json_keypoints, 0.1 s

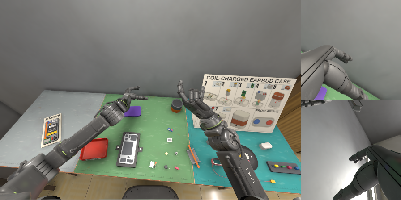R 443 -148 1133, 93 -5 36, -6 95 29, 79, tips 13 -7 104, 20 82 106, 5 86 105, -8 34 56, -17 33 51. L 545 44 989, 45 -82 -36, -86 -50 7, 79, tips 13 7 104, 20 -82 106, 5 -86 105, -8 -34 56, -18 -33 50. Base. Camera 129 0 1438, 64 0 -77, 0 -100 0
{"right": {"points": [330.8, -141.8, 1089.5, 445.8, -194.5, 1118.1, 439.5, -100.5, 1147.1], "thumb": [12.7, -7.1, 104.1], "index": [19.5, 82.2, 106.4], "middle": [5.2, 86.0, 105.3], "ring": [-8.2, 33.6, 55.9], "little": [-17.5, 32.7, 50.5]}, "left": {"points": [491.9, 142.4, 1032.4, 503.0, 19.5, 992.3, 588.0, 68.9, 985.6], "thumb": [12.6, 7.2, 104.3], "index": [19.5, -82.2, 106.4], "middle": [5.2, -85.8, 105.3], "ring": [-8.4, -33.9, 55.8], "little": [-17.9, -32.7, 49.8]}, "base": [0.0, 0.0, 0.000]}

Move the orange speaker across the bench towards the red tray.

{"right": {"points": [331.0, -138.1, 1107.8, 452.4, -176.9, 1083.3, 449.1, -103.3, 1148.7], "thumb": [12.7, -6.5, 104.5], "index": [19.8, 85.7, 105.0], "ring": [-8.5, 33.6, 56.3], "little": [-17.3, 32.7, 50.6]}, "left": {"points": [506.7, 117.8, 1013.8, 507.1, -4.1, 969.4, 596.0, 37.8, 964.2], "thumb": [12.7, 6.5, 104.5], "index": [19.8, -85.7, 105.0], "ring": [-8.4, -34.0, 56.0], "little": [-17.1, -32.4, 49.4]}, "base": [0.0, 0.1, 0.000]}
